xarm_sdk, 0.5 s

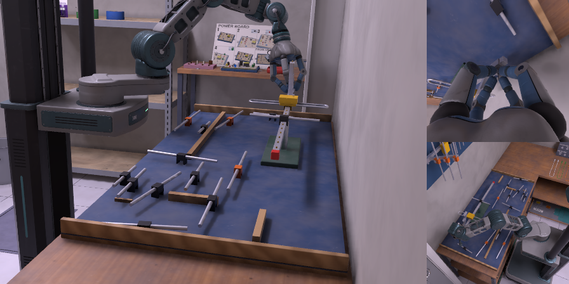R 638 262 152, 27 -33 -91, 96 -3 29, 15, tips 0 -17 157, 16 0 158, 0 17 158, -16 0 157. Base. Camera 696 -1388 445, -18 94 -29, 98 20 3
arm.set_servo_cartesian([638.0, 261.9, 151.6, 162.1, 17.7, 82.6])
arm.set_gripper_position(79)
arm.move_thumb(0.0, -16.8, 157.4)
arm.move_index(16.1, 0.0, 157.6)
arm.move_middle(0.0, 17.1, 158.1)
arm.move_ring(-15.9, 0.0, 157.2)
base.move(0.0, 0.0, 0.0)

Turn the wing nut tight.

arm.set_servo_cartesian([638.2, 262.1, 152.2, 156.3, -6.8, 24.7])
arm.set_gripper_position(65)
arm.move_thumb(0.0, -16.5, 157.1)
arm.move_index(16.2, 0.0, 157.7)
arm.move_middle(0.0, 15.2, 156.7)
arm.move_ring(-15.3, 0.0, 156.7)
